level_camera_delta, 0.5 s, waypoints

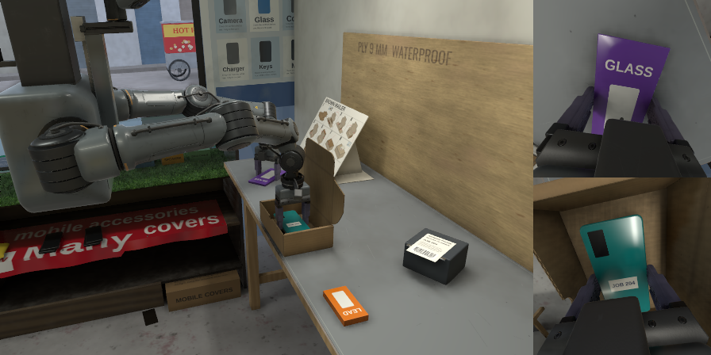R 61 598 1109, 0 100 0, 95 0 30, 73. L -14 624 1574, 0 100 0, -83 0 56, 83. Base. Camera 637, -1 37 93, 100 3 0

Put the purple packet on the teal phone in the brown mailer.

R501523499500500500516 L500501500500500500496 B500500500
